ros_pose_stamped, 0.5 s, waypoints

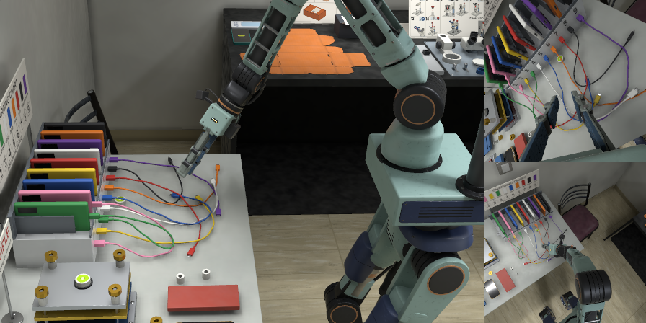R 540 -143 130, 54 15 -83, -35 -86 -38, 32. Base. Camera 532 1285 1041, -8 -84 -53, -100 7 4
pose: {position: {x: 0.5397, y: -0.1430, z: 0.1301}, orientation: {x: -0.930, y: 0.227, z: -0.254, w: 0.140}}
gripper: {position: 0.0322}
base: {forward: 0.0000, left: 0.0000, turn_left: 0.000}

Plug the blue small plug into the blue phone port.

pose: {position: {x: 0.5071, y: -0.1651, z: 0.1126}, orientation: {x: -0.957, y: 0.190, z: -0.220, w: -0.018}}
base: {forward: 0.0000, left: -0.0001, turn_left: 0.000}
